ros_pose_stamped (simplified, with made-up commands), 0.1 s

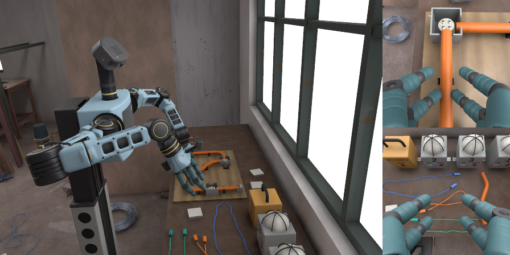R 388 -384 320, 49 1 -87, 0 -100 0, 42, tips 19 -29 131, 19 29 131, -19 29 131, -19 -28 131. L 324 335 66, 0 52 -85, 100 -1 0, 34, tips 19 25 131, 19 -25 131, -19 -14 129, -19 14 129. Base. Camera 391 -1237 832, -1 94 -35, 100 -1 -6
right_pose: {position: {x: 0.3875, y: -0.3845, z: 0.3201}, orientation: {x: -0.968, y: -0.002, z: -0.251, w: 0.003}}
right_gripper: {position: 0.0417}
right_thumb: {thumb_x: 0.0186, thumb_y: -0.0288, thumb_z: 0.1314}
right_index: {index_x: 0.0186, index_y: 0.0291, index_z: 0.1312}
right_middle: {middle_x: -0.0186, middle_y: 0.0288, middle_z: 0.1311}
right_ring: {ring_x: -0.0186, ring_y: -0.0284, ring_z: 0.1310}
left_pose: {position: {x: 0.3245, y: 0.3349, z: 0.0658}, orientation: {x: -0.683, y: -0.678, z: -0.192, w: 0.191}}
left_gripper: {position: 0.0343}
left_thumb: {thumb_x: 0.0186, thumb_y: 0.0253, thumb_z: 0.1312}
left_index: {index_x: 0.0186, index_y: -0.0252, index_z: 0.1313}
left_middle: {middle_x: -0.0186, middle_y: -0.0139, middle_z: 0.1290}
left_ring: {ring_x: -0.0186, ring_y: 0.0142, ring_z: 0.1293}
base: {forward: 0.0000, left: 0.0000, turn_left: 0.000}

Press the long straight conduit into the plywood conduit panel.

right_gripper: {position: 0.0420}
right_thumb: {thumb_x: 0.0186, thumb_y: -0.0287, thumb_z: 0.1313}
right_index: {index_x: 0.0186, index_y: 0.0290, index_z: 0.1312}
right_middle: {middle_x: -0.0186, middle_y: 0.0279, middle_z: 0.1304}
right_ring: {ring_x: -0.0186, ring_y: -0.0288, ring_z: 0.1311}
left_pose: {position: {x: 0.3240, y: 0.3347, z: 0.0505}, orientation: {x: -0.683, y: -0.678, z: -0.193, w: 0.190}}
left_gripper: {position: 0.0348}
left_thumb: {thumb_x: 0.0186, thumb_y: 0.0255, thumb_z: 0.1313}
left_index: {index_x: 0.0186, index_y: -0.0255, index_z: 0.1313}
left_middle: {middle_x: -0.0186, middle_y: -0.0013, middle_z: 0.1235}
left_ring: {ring_x: -0.0186, ring_y: 0.0015, ring_z: 0.1237}
base: {forward: 0.0000, left: 0.0002, turn_left: 0.000}
